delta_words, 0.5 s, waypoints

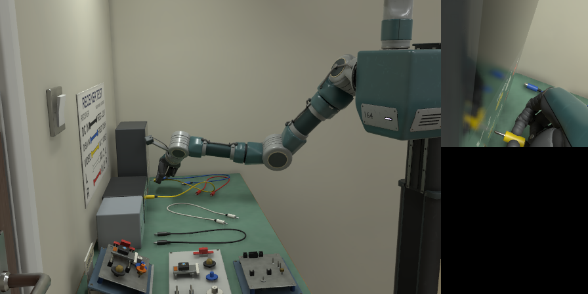R -236 458 1538, -39 92 6, -9 -11 99, 0, tips 18 36 106, 19 56 108, 7 45 63, -10 44 56, -22 42 51. Base. Camera 495, 0 21 98, 100 1 0

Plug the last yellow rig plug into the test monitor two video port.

R left 5 down 1 tipnear 1 tipleft 1t501511494i503488492m500500500r500500500l500500500 B500500500
